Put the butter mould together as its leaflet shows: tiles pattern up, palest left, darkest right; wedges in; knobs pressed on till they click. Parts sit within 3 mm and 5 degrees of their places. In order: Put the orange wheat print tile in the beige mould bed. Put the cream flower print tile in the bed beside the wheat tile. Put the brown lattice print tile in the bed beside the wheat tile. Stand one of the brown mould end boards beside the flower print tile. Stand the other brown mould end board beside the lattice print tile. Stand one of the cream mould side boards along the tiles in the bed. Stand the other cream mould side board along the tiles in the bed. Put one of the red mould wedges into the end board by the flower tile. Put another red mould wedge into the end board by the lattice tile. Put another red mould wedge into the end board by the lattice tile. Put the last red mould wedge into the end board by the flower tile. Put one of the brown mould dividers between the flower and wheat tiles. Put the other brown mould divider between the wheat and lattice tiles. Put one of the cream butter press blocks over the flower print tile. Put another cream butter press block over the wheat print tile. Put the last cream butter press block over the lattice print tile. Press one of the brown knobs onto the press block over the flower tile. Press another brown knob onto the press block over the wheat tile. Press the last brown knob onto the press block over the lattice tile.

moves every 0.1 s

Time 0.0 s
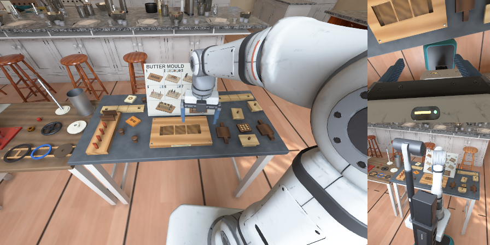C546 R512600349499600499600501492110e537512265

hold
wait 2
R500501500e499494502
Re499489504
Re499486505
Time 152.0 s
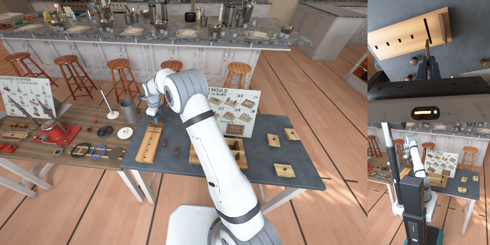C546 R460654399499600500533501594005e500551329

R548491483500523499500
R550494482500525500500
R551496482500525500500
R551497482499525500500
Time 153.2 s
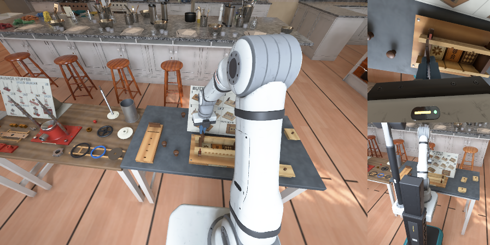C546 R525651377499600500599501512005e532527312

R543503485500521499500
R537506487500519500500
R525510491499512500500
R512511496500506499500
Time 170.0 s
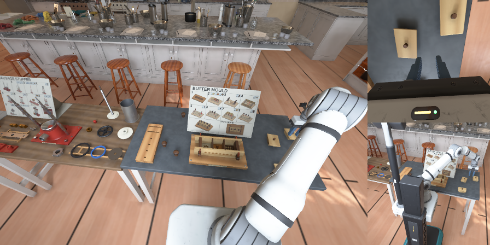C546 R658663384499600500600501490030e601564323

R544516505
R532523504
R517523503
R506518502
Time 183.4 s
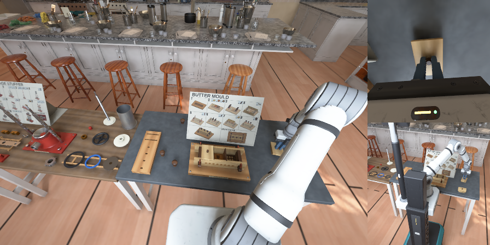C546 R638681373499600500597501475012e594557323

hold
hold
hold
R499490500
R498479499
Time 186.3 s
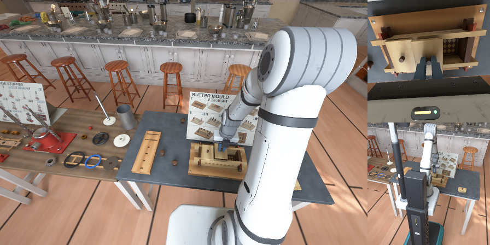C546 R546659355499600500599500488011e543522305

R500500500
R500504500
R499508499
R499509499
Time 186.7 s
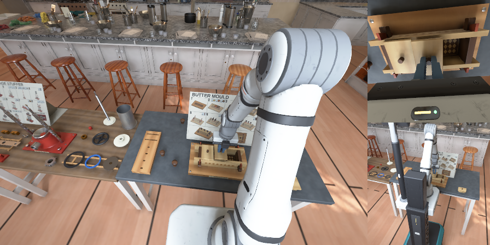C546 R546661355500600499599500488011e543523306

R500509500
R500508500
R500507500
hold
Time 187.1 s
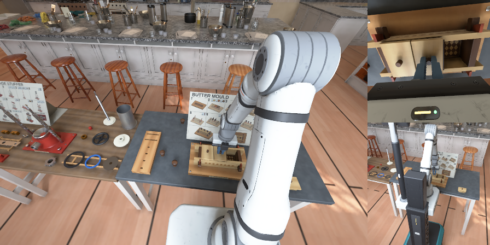C546 R546665355500600499599500488011e543525309

hold
hold
R500500500499500500510
hold
R500500500500500500500
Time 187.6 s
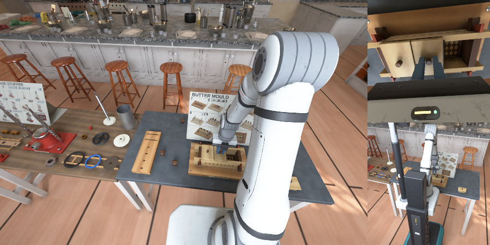C546 R546665355500600499599500488021e543525310

hold
hold
hold
R501491500
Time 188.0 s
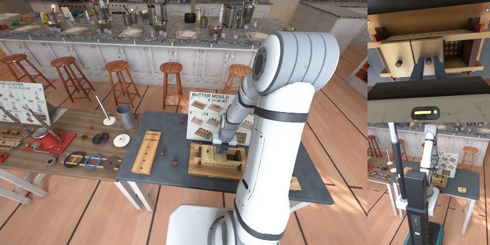C546 R546665355500600499599500488021e543525310

R503483499500500500509
R517481493
R532485487
R544491484
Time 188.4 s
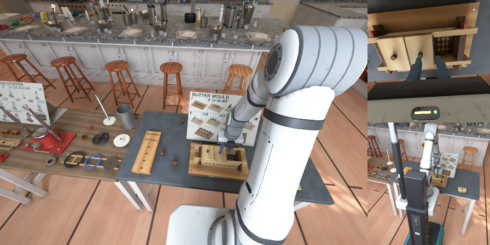C546 R553658352499600499599501488030e546521302

R548497482
R549500481
R551500480
R551500480
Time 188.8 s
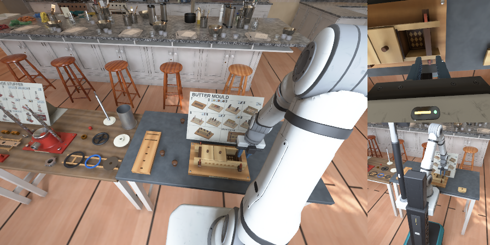C546 R574657344499600499599501488030e555520298

R551500481
R551500481500501499500
R551500481
R551500481
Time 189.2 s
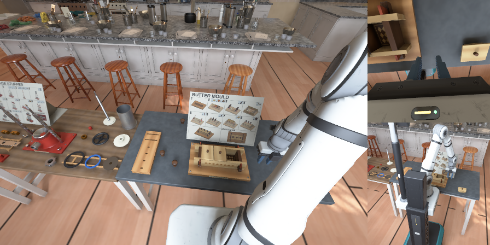C546 R596657336499600500599501487030e565521294

R551500480
R551501481
R550503481
R547511482
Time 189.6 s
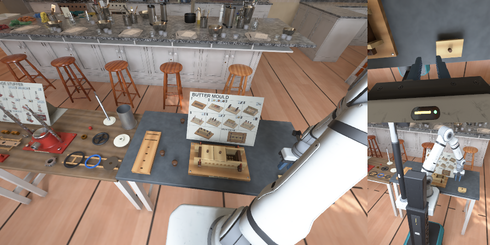C546 R617658328499600500599501487030e576524291

R543520484
R531530489
R518535494
R507530498
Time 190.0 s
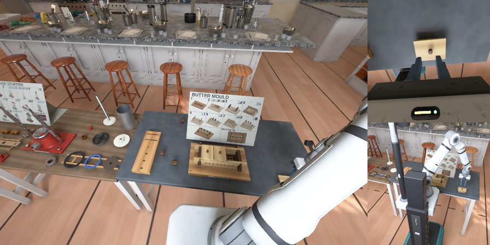C546 R630667324499600500599501487030e589532294

R502521500
R500510500
R500503500
hold
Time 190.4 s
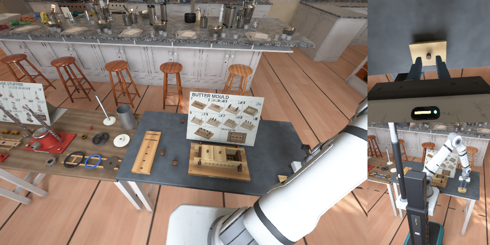C546 R631675323500600500599500487030e593535296

hold
R500507500
R500514500
R500516500
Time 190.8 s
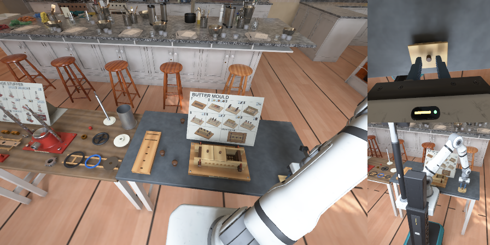C546 R631679323500600500599500487030e594537297

R500513500
R500507499
R500502500
hold
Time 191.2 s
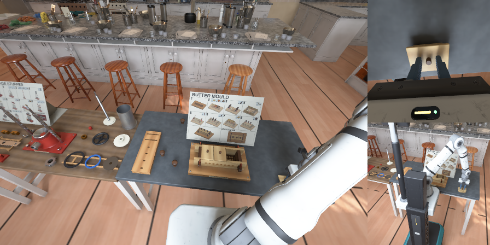C546 R631681323500600500599500487030e596539299

R500500500500500500470
hold
hold
hold
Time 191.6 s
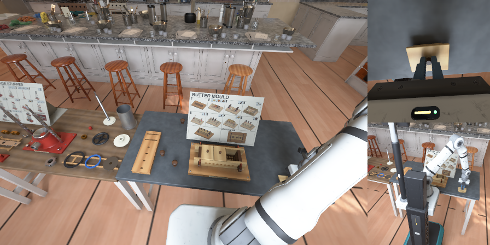C546 R631681323500600500599500487012e596540299

hold
hold
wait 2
R499491500
R498480500500499500500
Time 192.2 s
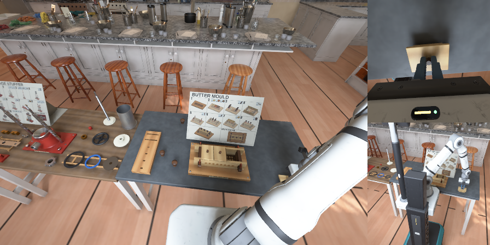C546 R631679323500600500599500487011e595539298

R494467502500496500500
R489459505500492500500
R479460510500486500500
R469465514500479500500
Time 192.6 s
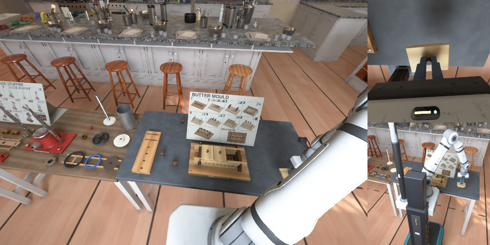C546 R624663326500600500600500503011e584529293

R461474517500474500500
R457482519500472501500
R454488520500470501500
R453492521500469501500
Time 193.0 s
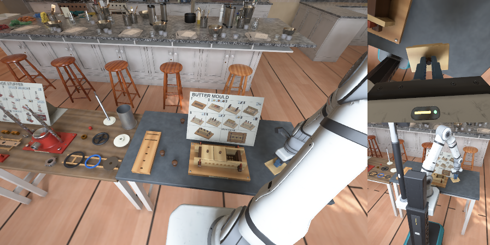C546 R606655334500600500589500545011e570522292

R453495521500469500500
R454498521500470500500
R454500521500469501500
R453500521500468501500
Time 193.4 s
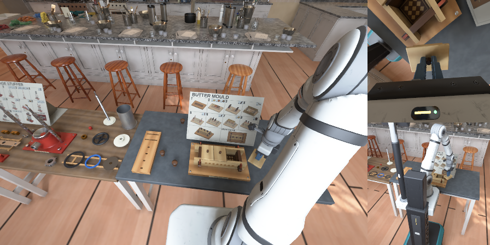C546 R588655342500600499565500576011e560520295

R453500521500469501500
R454501521501470501500
R459504519501473501500
R465508516500477501500
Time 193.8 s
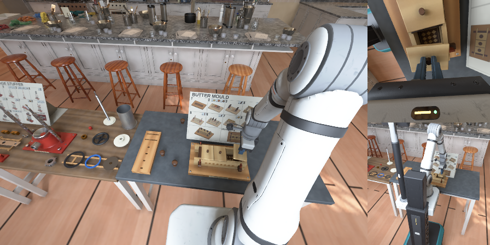C546 R567655351500600500522500598011e552520299

R478511511500485500500
R490512505500493500500
R497507501
hold
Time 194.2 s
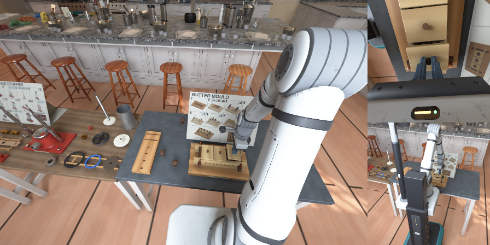C546 R562659353500600499512501599011e550522304

hold
hold
R500504500
R500508500
R500510500
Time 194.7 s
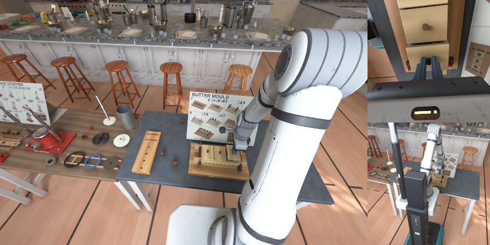C546 R563661353500600500512500599011e551523305

R500510500
R499509500
R499507500
hold
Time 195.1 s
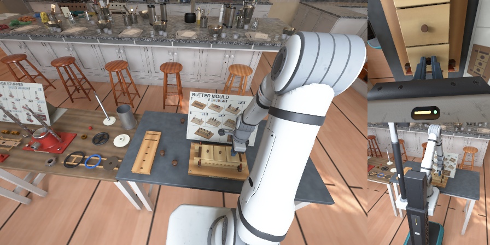C546 R562665353500600499512501599011e551525309

hold
hold
R500500500500500500510
hold
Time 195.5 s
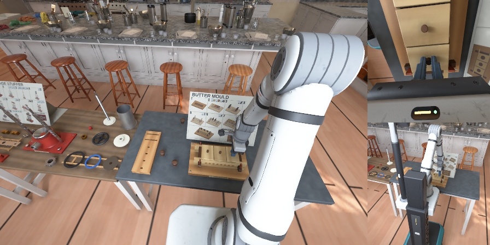C546 R562665353500600500512500599012e551525309

hold
hold
hold
hold
R500491499
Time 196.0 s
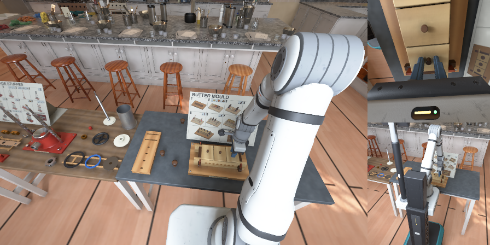C546 R562665353500600499512501599021e551525309

R497483499500500500525
R483481499
R466485498500499500500
R455491498
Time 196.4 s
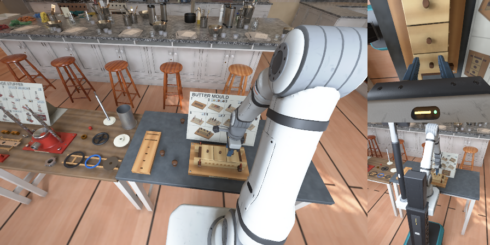C546 R555658353500600500512500599040e546521302

R450497497500499501500
R448500497500499501500
R446500497
R446500498
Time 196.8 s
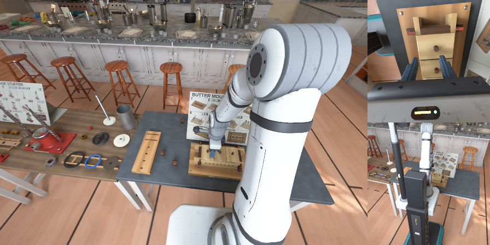C546 R530657351501600500511500599046e536520301

R447500498500499501500
R447500498
R446500497500499501500
R446501497
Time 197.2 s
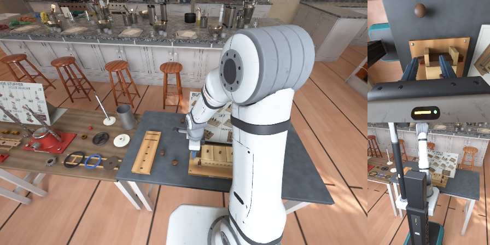C546 R510657350501600500509500600046e526521301

R447503498
R451513498500499501500
R457523498
R470532499
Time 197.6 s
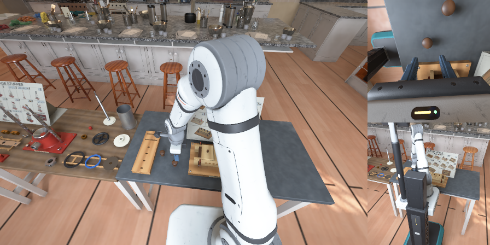C546 R490662349500600500508500600046e514525305

R484536500
R494530500
R498520500
R499510500
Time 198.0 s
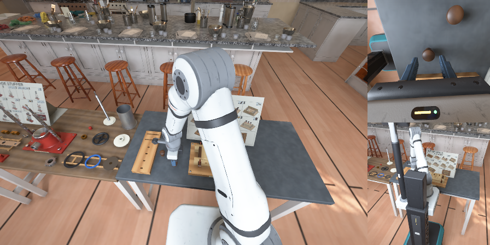C546 R485675348500600500508500600046e507533313

R500503500
hold
hold
R500505500
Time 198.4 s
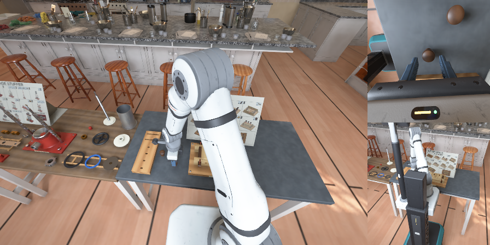C546 R485676349500600500508500600046e507533314

R500510499
R500514499
R499515500500499500500
R499513500
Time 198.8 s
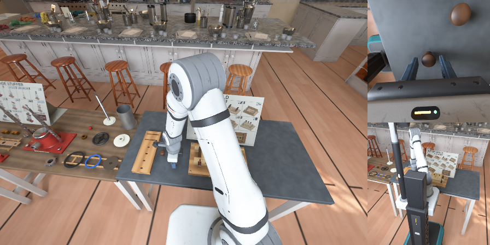C546 R485682348500600500507500600046e505537317

R500509500
R501505500
hold
hold
R500499499500500500460
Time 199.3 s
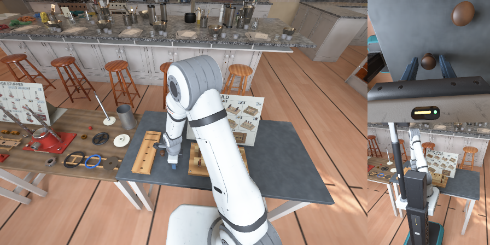C546 R485684349500600500507500600046e504539319

R500499499500500500460
R500500500500500500460
R500500500500500500460
R500500500500500500467
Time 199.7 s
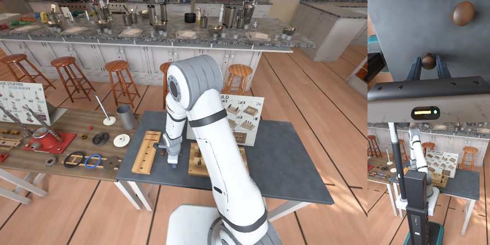C546 R485684348500600500507500600031e504538319

hold
hold
hold
R500491500
R502480501
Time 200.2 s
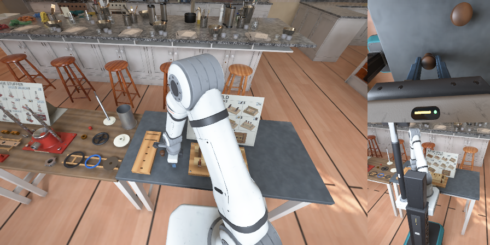C546 R485681348500600500507500600030e505538318

R510467501
R518460503500501500500
R527459505
R535464506
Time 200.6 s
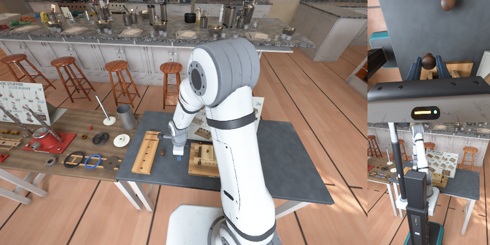C546 R494665350499600500508500600030e514527308

R542473507500501499500
R547482508500502499500
R550488509
R550492509500501500500
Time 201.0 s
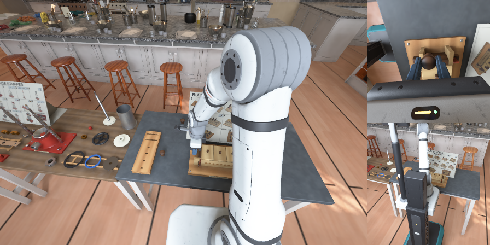C546 R514657354499600500510500599030e527522303

R546492508500501500500
R540493507500501499500
R528498505
R515503503
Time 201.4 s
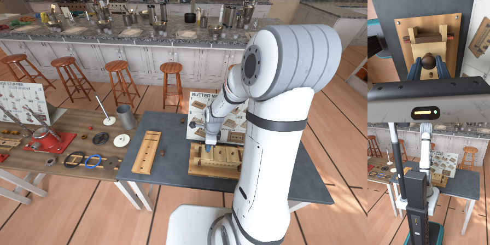C546 R529656356499600500511500599030e535521302

R506504502
hold
hold
hold
R499504500
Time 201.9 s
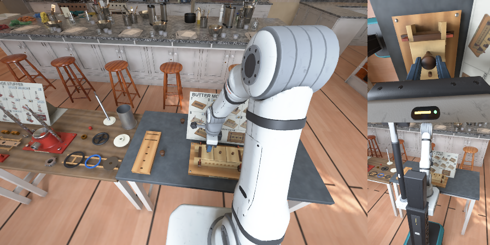C546 R530656357500600500511500599030e535521303

R499508499
R499510499
R500509500
R500505500
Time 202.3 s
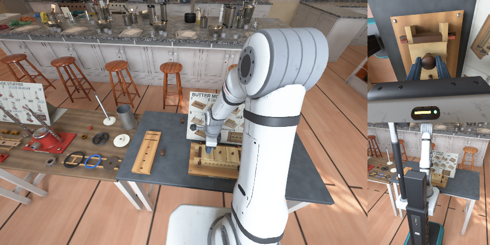C546 R530660357500600500511500599030e535523306

hold
hold
hold
R500502500
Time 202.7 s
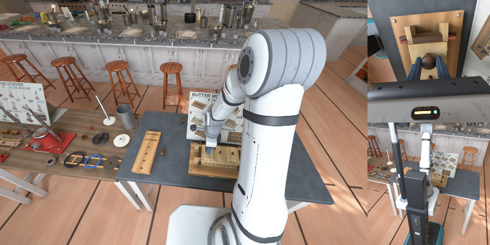C546 R530661357500600500511500599030e535523306

R500505500
R500506500
R500506500
R500507500
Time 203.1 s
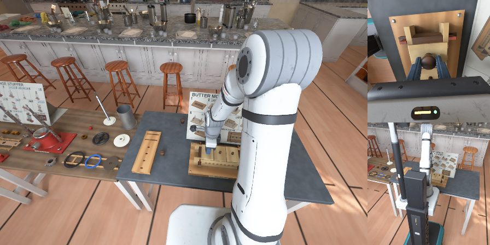C546 R530662357500600500511500599030e535524308

R500509500
hold
hold
R500504500
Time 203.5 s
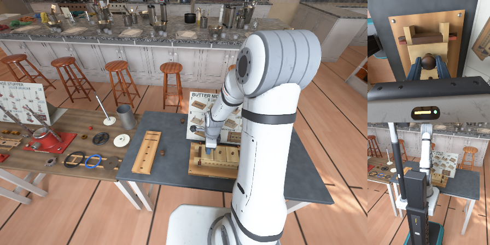C546 R530662357500600500511500599030e535524308

R500501500
R500497500
R500495500
R500495500
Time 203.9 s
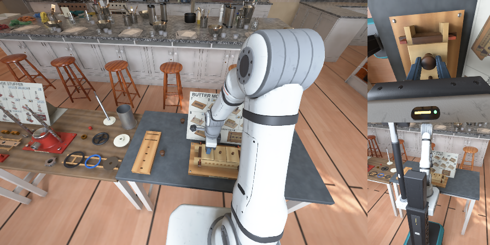C546 R530661357500600500511500599030e535523307

hold
hold
hold
R500501500
R500503500
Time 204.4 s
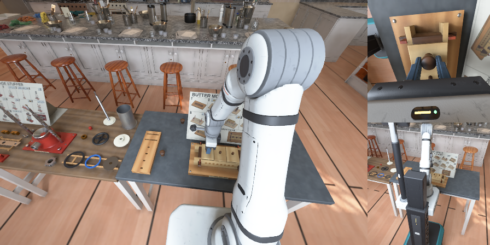C546 R530661357500600500511500599030e535523307

R500503500
R500502500
hold
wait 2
R500500500500500500510
